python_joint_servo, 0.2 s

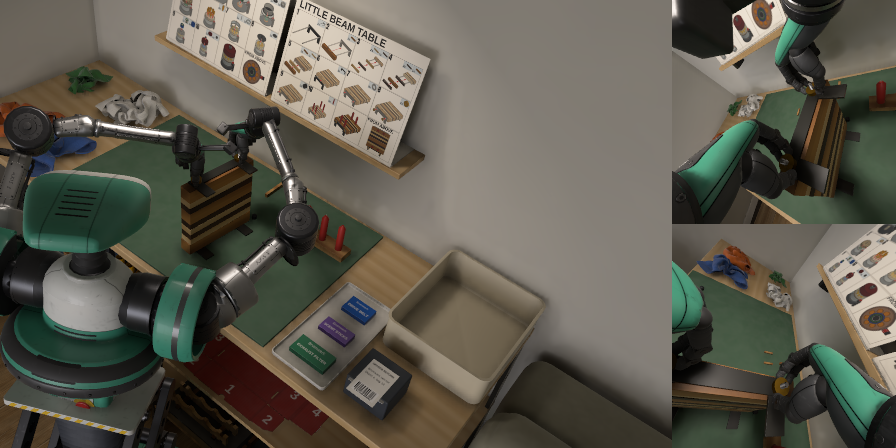R joints 113 35 -87 69 99 -68 -5, 653 -133 1081, 0 0 -100, 78 63 0, 19, tips 15 30 123, 23 64 125, 5 64 124, -10 42 56, -22 42 51. L joints 139 8 -110 88 93 -80 92, 525 -55 1081, 0 0 -100, -96 -27 0, 19, tips 16 -29 124, 24 -63 125, 5 -63 125, -10 -40 60, -21 -40 54. Torso joints 214. Base. Camera -799 -521 2232, 74 5 -67, 19 -97 14
right.servo_j([1.972, 0.615, -1.515, 1.199, 1.736, -1.179, -0.081])
right.gripper.move(0.019)
right.move_thumb(0.015, 0.030, 0.123)
right.move_index(0.023, 0.064, 0.125)
right.move_middle(0.005, 0.064, 0.124)
right.move_ring(-0.010, 0.042, 0.056)
right.move_little(-0.022, 0.042, 0.051)
left.servo_j([2.426, 0.134, -1.914, 1.541, 1.617, -1.396, 1.611])
left.gripper.move(0.019)
left.move_thumb(0.016, -0.029, 0.124)
left.move_index(0.024, -0.063, 0.125)
left.move_middle(0.005, -0.063, 0.125)
left.move_ring(-0.010, -0.040, 0.060)
left.move_little(-0.021, -0.040, 0.054)
torso.move(0.214)
base.move(0.000, 0.000, 0.000)

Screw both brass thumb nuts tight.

right.servo_j([2.019, 0.627, -1.589, 1.259, 1.673, -1.145, 0.125])
right.gripper.move(0.004)
right.move_thumb(0.017, 0.056, 0.113)
right.move_index(0.021, 0.050, 0.120)
right.move_middle(0.005, 0.055, 0.120)
right.move_ring(-0.011, 0.044, 0.055)
right.move_little(-0.021, 0.041, 0.051)
left.servo_j([2.424, 0.133, -1.915, 1.539, 1.616, -1.394, 1.609])
left.gripper.move(0.004)
left.move_thumb(0.017, -0.045, 0.119)
left.move_index(0.022, -0.054, 0.122)
left.move_middle(0.006, -0.055, 0.122)
left.move_ring(-0.010, -0.041, 0.057)
left.move_little(-0.021, -0.041, 0.052)
